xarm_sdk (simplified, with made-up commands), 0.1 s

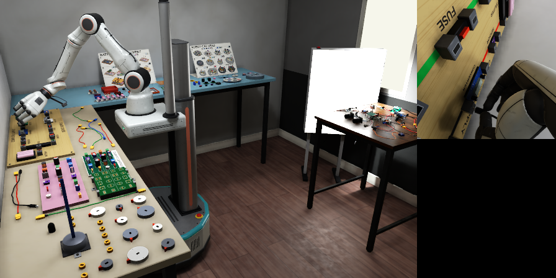R 671 -224 906, 76 -28 -59, 31 95 -6, 0, tips 25 53 154, 26 78 157, 9 62 101, -14 58 90, -30 56 81. Base. Camera 519 1767 1516, -41 -83 -39, -89 45 -2
arm.set_servo_cartesian([671.0, -223.7, 906.3, -174.1, 53.8, 166.9])
arm.set_gripper_position(0)
arm.move_thumb(24.5, 52.6, 154.3)
arm.move_index(26.0, 78.4, 156.8)
arm.move_middle(9.1, 61.7, 100.9)
arm.move_ring(-14.3, 57.7, 89.9)
arm.move_little(-30.4, 56.1, 81.3)
base.move(0.0, 0.0, 0.0)

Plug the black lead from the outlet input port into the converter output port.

arm.set_servo_cartesian([670.5, -224.0, 907.0, -174.1, 53.8, 166.9])
arm.move_thumb(25.0, 57.3, 152.4)
arm.move_index(26.7, 73.5, 154.3)
arm.move_middle(9.0, 61.7, 96.8)
arm.move_ring(-14.3, 58.7, 85.9)
arm.move_little(-29.9, 57.1, 78.4)
base.move(0.0, -0.1, 0.0)
